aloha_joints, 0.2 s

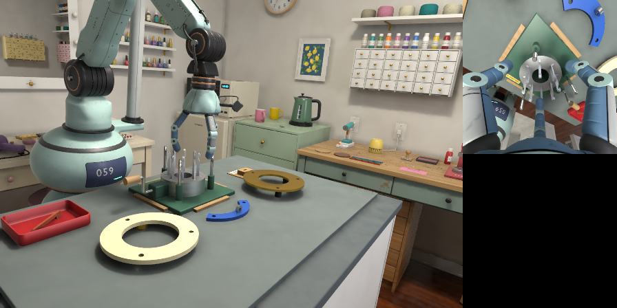R joints -4 23 104 -2 49 84, 478 27 138, -1 -3 -100, 20 -98 2, 94, tips 0 -57 147, 47 27 148, -47 27 148. Torso joints 310. Base. Camera 1036 -553 334, -59 76 -25, 78 63 7
[-0.070, 0.399, 1.808, -0.042, 0.854, 1.469, 0.66, 0.000, -0.057, 0.147, 0.047, 0.027, 0.148, -0.047, 0.027, 0.148, 0.310, 0.000, 0.000, 0.000]

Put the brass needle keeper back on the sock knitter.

[-0.069, 0.375, 1.790, -0.031, 0.891, 1.425, 1.00, 0.000, -0.090, 0.142, 0.080, 0.046, 0.140, -0.080, 0.046, 0.140, 0.310, 0.000, 0.000, 0.000]
